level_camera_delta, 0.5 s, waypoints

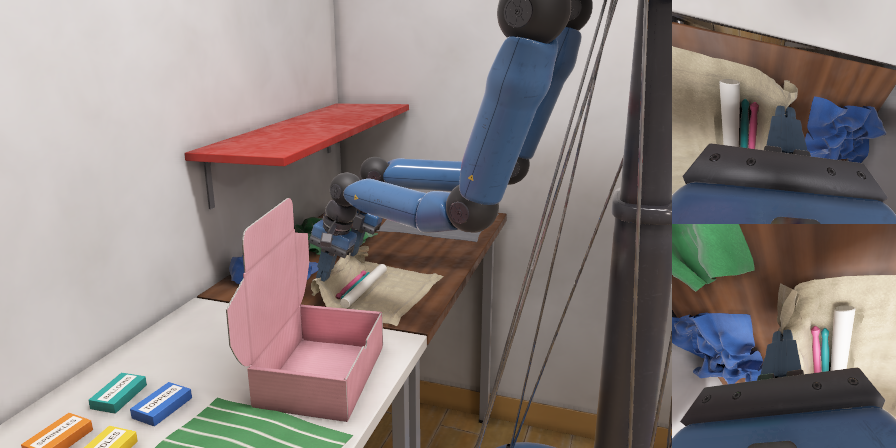R 16 576 1562, -28 95 13, 86 31 -40, 2. L -57 574 1400, -28 95 13, -86 -31 41, 2. Base. Camera 642, -1 31 95, 100 5 0

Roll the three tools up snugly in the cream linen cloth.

R510497497501500502501 L508497495501500502498 B500500500
